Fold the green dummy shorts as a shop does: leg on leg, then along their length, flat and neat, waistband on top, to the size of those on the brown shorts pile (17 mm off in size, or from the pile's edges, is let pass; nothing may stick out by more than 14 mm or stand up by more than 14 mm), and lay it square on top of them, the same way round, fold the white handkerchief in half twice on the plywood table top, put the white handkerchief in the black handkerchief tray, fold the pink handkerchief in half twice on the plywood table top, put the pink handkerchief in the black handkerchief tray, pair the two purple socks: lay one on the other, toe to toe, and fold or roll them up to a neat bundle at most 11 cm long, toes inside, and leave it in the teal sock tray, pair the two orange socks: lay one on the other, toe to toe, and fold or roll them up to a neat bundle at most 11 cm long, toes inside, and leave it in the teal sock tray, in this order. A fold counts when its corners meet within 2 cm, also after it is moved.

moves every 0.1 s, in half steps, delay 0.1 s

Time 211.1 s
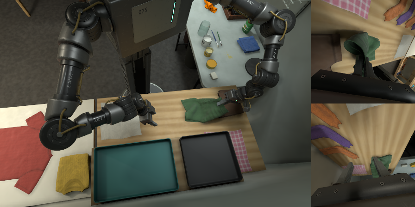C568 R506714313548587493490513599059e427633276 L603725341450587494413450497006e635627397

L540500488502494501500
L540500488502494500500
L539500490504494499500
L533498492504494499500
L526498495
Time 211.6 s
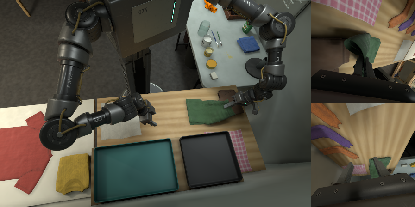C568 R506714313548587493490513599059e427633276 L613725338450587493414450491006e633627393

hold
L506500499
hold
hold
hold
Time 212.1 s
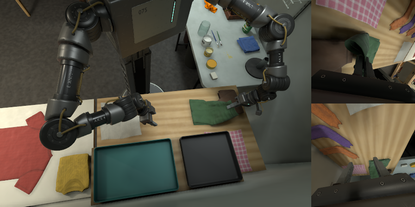C568 R506714313548587493490513599059e427633276 L616725337451587493414450489006e632627391

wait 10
L502498510502496501500
L507498521502494501500
L514496531504492501500
L518494539504492501500
L523494540504490501500
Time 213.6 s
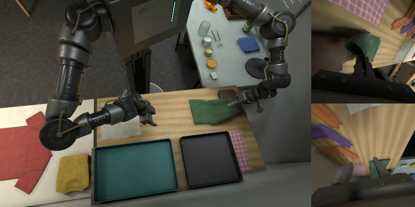C568 R506714313548587493490513599059e427633276 L618725341451587493415450484006e634627395

L525494539506490500500
L526494537507490502500
L527492534507490502500
L528494530506490500500
L532492527506492499500
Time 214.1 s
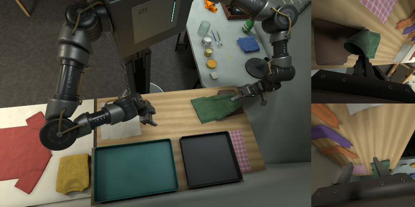C568 R506714313548587493490513599059e427633276 L625723350450586493417450474006e637625402

L534492526505494497500
L535490524503496495500
L537492524502496493500
L538492521502496493500
L542494518502498493500
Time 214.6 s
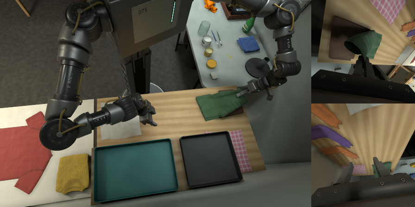C568 R506714313548587493490513599059e427633276 L634721357454589494417454469006e639623407

L541494514502500493500
L542496512502502491500
L542498512500502492500
L542498512500502494500
L542498510500502494500
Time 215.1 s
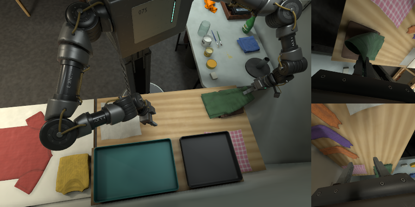C568 R506714313548587493490513599059e427633276 L645721360460591494414460469006e639621406

L534498506500502494500
L526498504500502494500
L513498503
hold
hold
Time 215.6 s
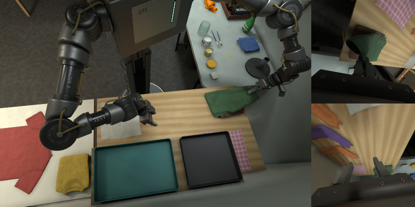C568 R506714313548587493490513599059e427633276 L651720361463593495412463471006e639621404

L500500500
hold
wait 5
L508498500500502500500
L516496498498504499500
L526494497497506497500
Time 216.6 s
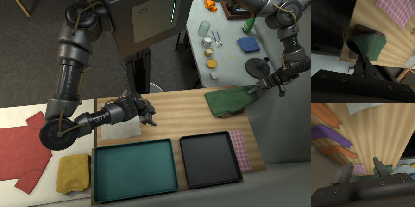C568 R506714313548587493490513599059e427633276 L652720361463593495412463471006e638621404

L532494498499506494500
L537494499499506494500
L537496499499506494500
L537496499499506494500
L537498499500506492500
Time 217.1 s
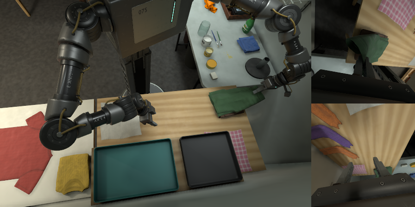C568 R506714313548587493490513599059e427633276 L660719361466594495409466476006e636622398

L537496501500504492500
L535498501500504492500
L530498503500502494500
L521498501500502494500
L513498501
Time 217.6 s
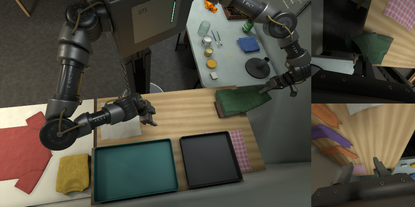C568 R506714313548587493490513599059e427633276 L668719361471596496406471480006e633624393

hold
hold
hold
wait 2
L510500506501500496500
L519500512501500489500
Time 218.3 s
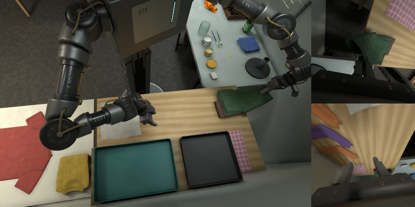C568 R506714313548587493490513599059e427633276 L670718361473596497406473480006e633625393

L519500512502500483500e511488520
L510498508503500481500e514482529
L488490503503500481500e527470549
L470482495502500483500
L456476491502500485500
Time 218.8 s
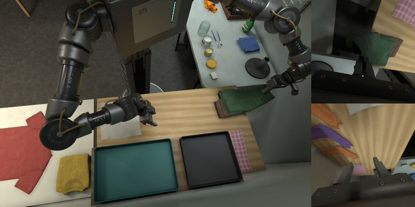C568 R506714313548587493490513599059e427633276 L672718363485599498403485480006e637621399

L452480490502500485500
L454486489504500483500
L456492489503500481500
L458496490503500479500
L459496492503500479500
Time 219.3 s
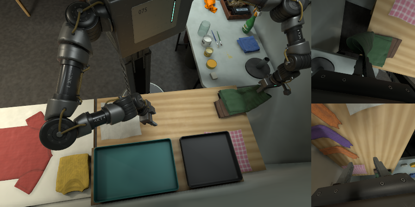C568 R506714313548587493490513599059e427633276 L661714360500600500402500480006e641614409

L459498492503500479500
L458498490503500479500
L460502490503500479500
L461504492503500479500
L461508492505500478500
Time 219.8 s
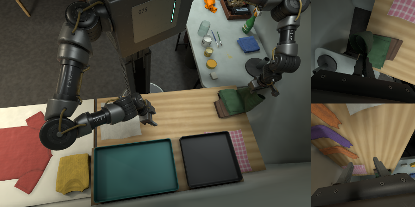C568 R506714313548587493490513599059e427633276 L651714358519598502404519480006e640613407

L461510493505500478500
L461516492503500479500e478512446
L461520492503500479500e474508439
L463522493505500478500e468512432
L465522492505500478500
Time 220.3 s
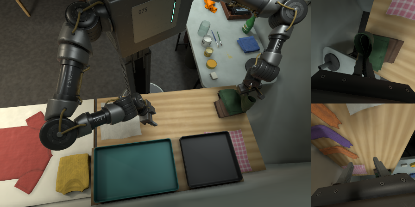C568 R506714313548587493490513599059e427633276 L641717356537593505409537480006e636615396

L469520493504500483500
L478514495501500487500
L489508499500500494500
hold
hold
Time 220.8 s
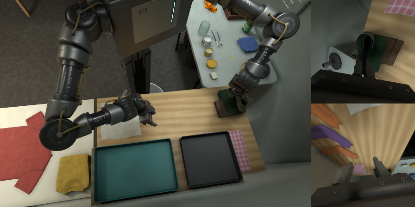C568 R506714313548587493490513599059e427633276 L635721355549587506415549481006e629620384

hold
hold
hold
L494504500500500494500
L489510499501500489500
L483518496502500485500
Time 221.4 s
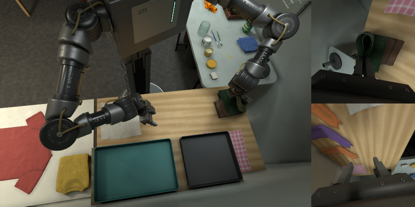C568 R506714313548587493490513599059e427633276 L635722355550586507416551481006e628621383

L478524495503500481500e455528447
L476528494503500479500e440528435
L476528496503500479500e436532438
L478528495503500479500e431538441
L479528497503500479500e428540446
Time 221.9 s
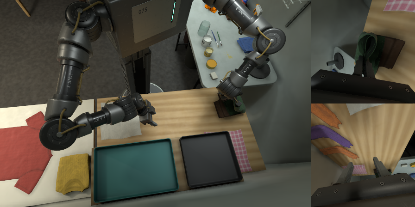C568 R506714313548587493490513599059e427633276 L630728354563577508424563483006e616628370

L480528495504500483500e436540459
L478532495503500487500e445544473
L481532497501500489500
L481532499501500489500
L485528498502500491500
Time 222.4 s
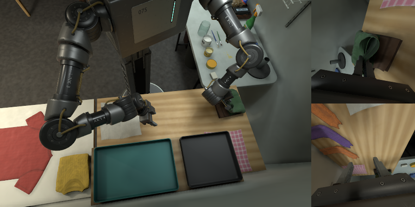C568 R506714313548587493490513599059e427633276 L624735352573568510434573484006e601638362

L489520497500500494500
L495510497
L498504500
hold
hold
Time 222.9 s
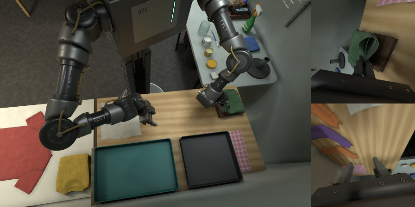C568 R506714313548587493490513599059e427633276 L622740352576564510437576484006e595644360

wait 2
L498506500
L498516500
L496520499500500502500
L498518499499500502507
L496512499
